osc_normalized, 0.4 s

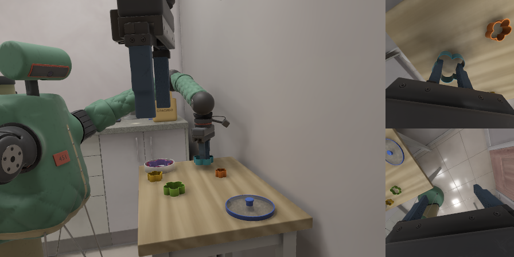R 584 -541 295, 0 0 -100, 0 -100 0, 110. L 639 92 38, 0 0 -100, -39 -92 0, 32. Camera 648 -875 316, -5 98 -17, 100 4 -5

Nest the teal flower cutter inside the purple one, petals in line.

[-0.006, -0.002, 0.002, 0.000, 0.000, 0.000, -1.00, -0.516, -0.048, 0.131, -0.001, -0.008, 0.102, 0.39]
